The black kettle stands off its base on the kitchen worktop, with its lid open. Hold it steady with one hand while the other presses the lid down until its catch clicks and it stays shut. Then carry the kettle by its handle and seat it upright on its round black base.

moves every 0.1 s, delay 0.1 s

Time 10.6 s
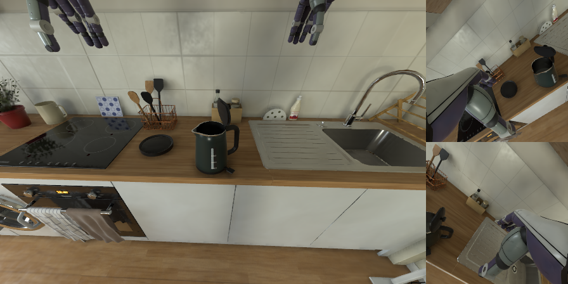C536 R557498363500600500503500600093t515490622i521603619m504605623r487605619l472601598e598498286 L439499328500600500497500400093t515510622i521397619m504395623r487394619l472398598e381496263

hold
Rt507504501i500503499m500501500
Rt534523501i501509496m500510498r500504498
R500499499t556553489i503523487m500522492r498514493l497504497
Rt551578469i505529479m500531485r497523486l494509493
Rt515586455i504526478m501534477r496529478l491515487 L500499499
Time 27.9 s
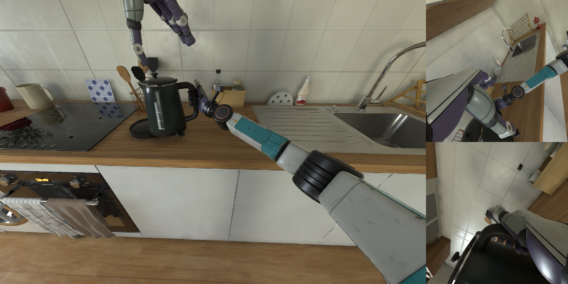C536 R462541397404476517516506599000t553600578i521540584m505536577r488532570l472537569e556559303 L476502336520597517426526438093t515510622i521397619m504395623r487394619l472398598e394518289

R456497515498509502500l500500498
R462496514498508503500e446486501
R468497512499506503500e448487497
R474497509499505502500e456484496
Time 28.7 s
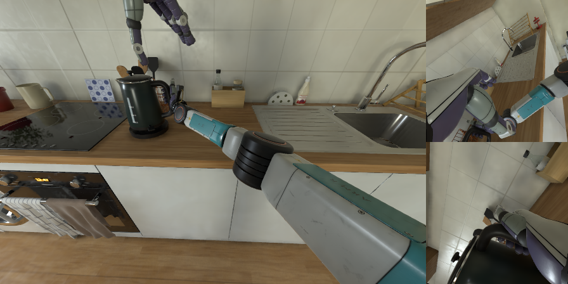C536 R439541406408477530529506595000t553600578i521540584m505536577r488532570l472537569e523548303 L476502336520597517426526438093t515510622i521397619m504395623r487394619l472398598e395518289

hold
R500495498500500503500
R499495497
hold
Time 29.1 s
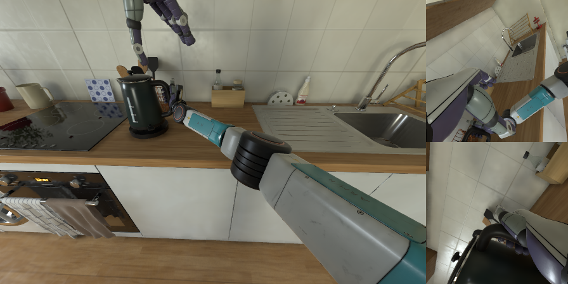C536 R439541406408477530530506595000t553600578i521540584m505536577r488532570l472537569e523548302 L476502336520597517426526438093t515510622i521397619m504395623r487394619l472398598e394518289

hold
hold
hold
R501498498500500503500
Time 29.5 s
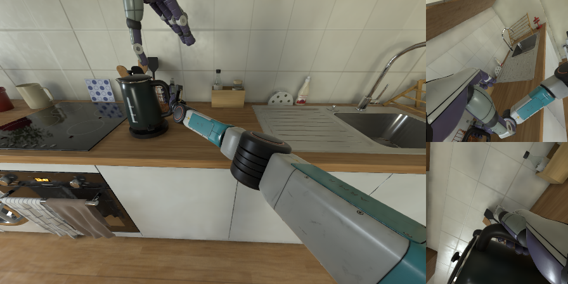C536 R439541406408477530530506595000t553600578i521540584m505536577r488532570l472537569e523548302 L476502336520597517426526438093t515510622i521397619m504395623r487394619l472398598e394518289

R501501498
R501504499
R501505499500500503500
R501505498
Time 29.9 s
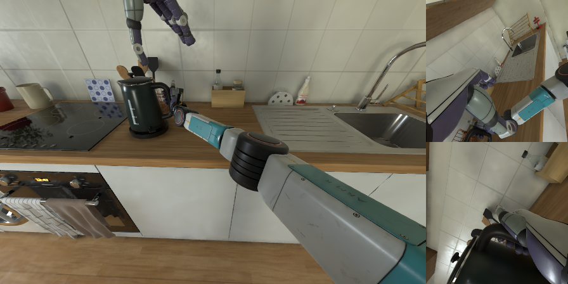C536 R440545406408476530530505595000t553600578i521540584m505536577r488532570l472537569e521548302 L476502336520597517426526438093t515510622i521397619m504395623r487394619l472398598e394518289

R501504498
R500502498
R500500498
hold
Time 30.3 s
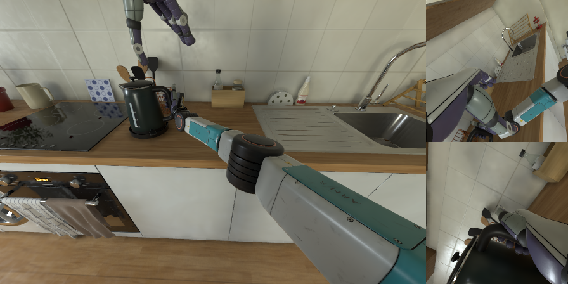C536 R440547406408476530530505595000t553600578i521540584m505536577r488532570l472537569e520549301 L476502336520597517426526438093t515510622i521397619m504395623r487394619l472398598e394518289

hold
hold
R501500498500500500500t501500500i500501499m500501500r501501502l500501502
Rt505499501i501514514m500516523r500513523l499509515
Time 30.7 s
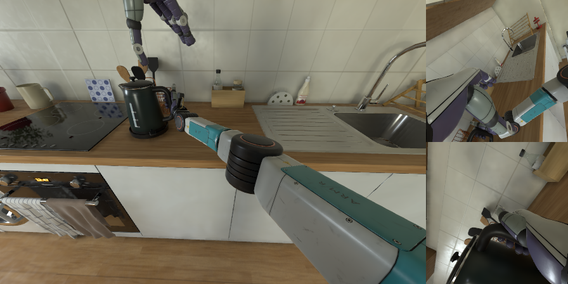C536 R440547406408476530530505595000t553600578i521540584m505536577r488532570l472537569e519548301 L476502336520597517426526438093t515510622i521397619m504395623r487394619l472398598e394518289

Rt507498501i502537524m500538535r499537536l496531526
Rt507497502i502540522m499552533r499548534l495536523
Rt506497501r499535518l496528512
Ri500515503r498516505
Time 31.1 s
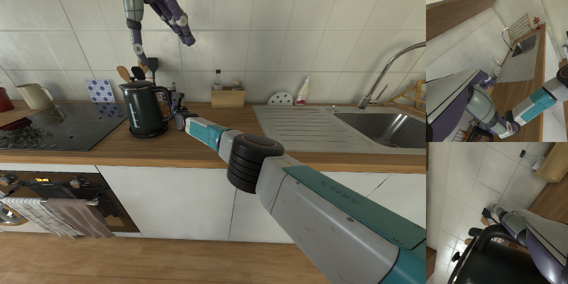C536 R440547406408476530530505595000t562597579i523580609m504584615r488576609l468572596e520549302 L476502336520597517426526438093t515510622i521397619m504395623r487394619l472398598e394518289

Ri500509500m501509501r499511501l499505500
Rr499508501
hold
Rm500501500
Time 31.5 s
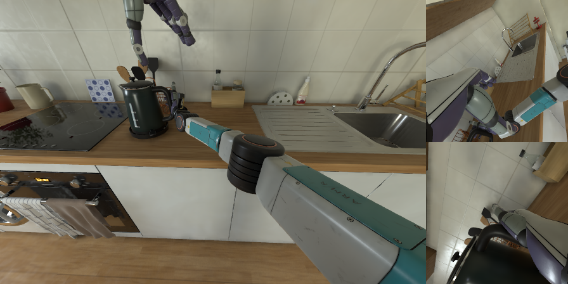C536 R440548406408476530530505595000t564596580i523588609m505593616r486586611l467576596e520549302 L476502336520597517426526438093t515510622i521397619m504395623r487394619l472398598e394518290

Rt501500500
hold
hold
hold
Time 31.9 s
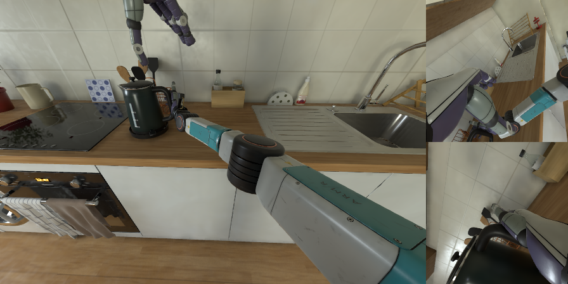C536 R440548406408476530530505595000t565596580i523589609m505593616r486587611l467577596e520549302 L476502336520597517426526438093t515510622i521397619m504395623r487394619l472398598e394518290

hold
hold
R502500499
R508500499
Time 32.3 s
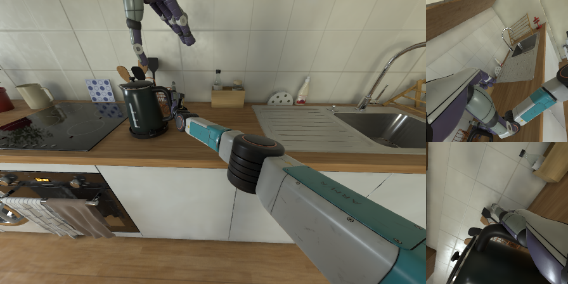C536 R440548406408476530530505595000t565596580i523589609m505593616r486587611l467577596e520549302 L476502336520597517426526438093t515510622i521397619m504395623r487394619l472398598e394518290

R517499498e530505508
R526498497e542502510
R532497496e547501509
R535494495e548500506
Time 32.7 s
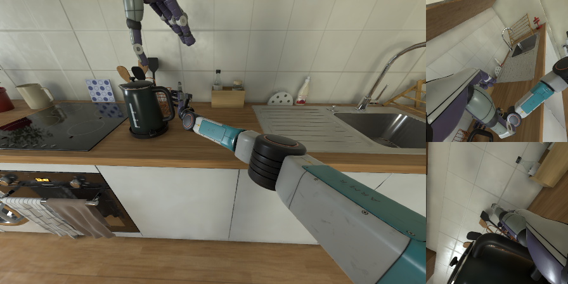C536 R449548405408476530530505595000t565596580i523589609m505593616r486587611l467577596e532551305 L476502336520597517426526438093t515510622i521397619m504395623r487394619l472398598e394518290

R536490495e546497503
R537487494e544494502
R531487495
R522490497
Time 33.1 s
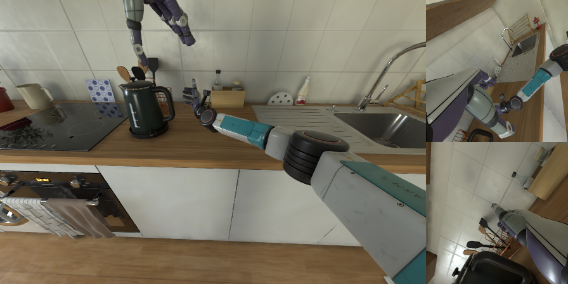C536 R466543403408476531530505595000t565596580i523589609m505593616r486587611l467577596e556549306 L476502336520597517426526438093t515510622i521397619m504395623r487394619l472398598e394518290

R512493498
hold
R501499499
hold
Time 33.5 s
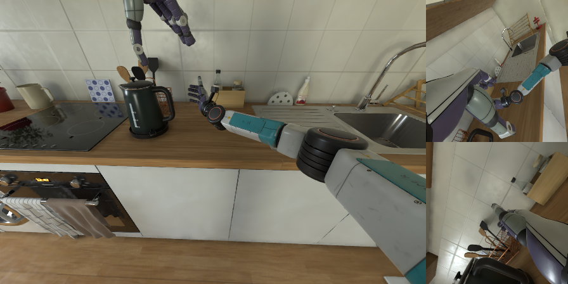C536 R469541403408476530530505595000t565596580i523589609m505593616r486587611l467577596e560548306 L476502336520597517426526438093t515510622i521397619m504395623r487394619l472398598e394518290

hold
hold
hold
R499499499
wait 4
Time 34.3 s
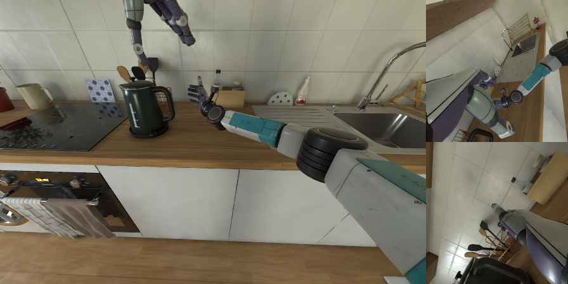C536 R469541403408476530530505595000t565596580i523589609m505593616r486587611l467577596e560548306 L476502336520597517426526438093t515510622i521397619m504395623r487394619l472398598e394518290

hold
hold
hold
hold
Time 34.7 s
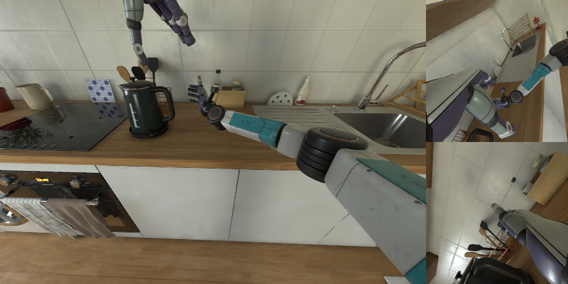C536 R469541403408476530530505595000t565596580i523589609m505593616r486587611l467577596e560548306 L476502336520597517426526438093t515510622i521397619m504395623r487394619l472398598e394518290

hold
hold
hold
hold
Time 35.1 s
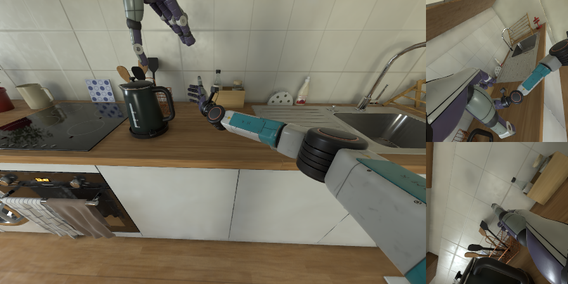C536 R469541403408476530530505595000t565596580i523589609m505593616r486587611l467577596e560548306 L476502336520597517426526438093t515510622i521397619m504395623r487394619l472398598e394518290

done
